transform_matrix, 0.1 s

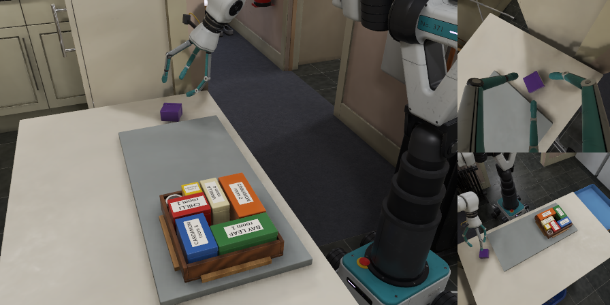R 487 -541 115, 41 -32 -85, -90 1 -44, 79, tips 0 -46 199, 40 23 199, -40 23 199. Base. Camera 920 570 645, -40 -73 -55, -87 48 -1
matrix: -0.148 -0.898 0.414 0.487 -0.946 0.006 -0.324 -0.541 0.288 -0.439 -0.851 0.115; gripper: 0.079; thumb: 0.000 -0.046 0.199; index: 0.040 0.023 0.199; middle: -0.040 0.023 0.199
base: 0.000 0.000 0.000

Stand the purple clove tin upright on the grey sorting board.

matrix: -0.120 -0.953 0.278 0.494 -0.974 0.058 -0.221 -0.547 0.194 -0.297 -0.935 0.090; index: 0.039 0.023 0.199
